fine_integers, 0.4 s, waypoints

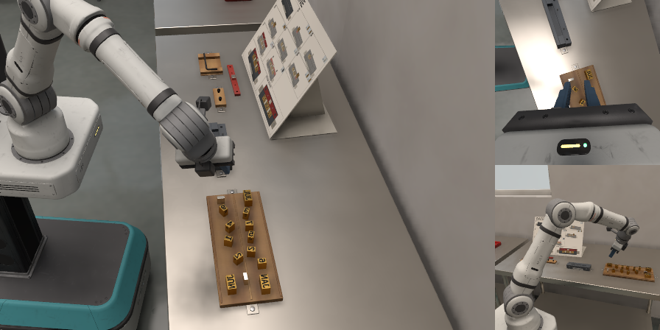R 571 -239 148, 21 43 -88, 98 -4 22, 26. Base. Camera 663 -1052 955, -3 72 -70, 100 6 3
57078,-23946,14775,-20344,-20627,-7046,2558,0,0,0

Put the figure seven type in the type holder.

63067,-28324,13396,-20875,-23129,-1279,2558,10,0,-1
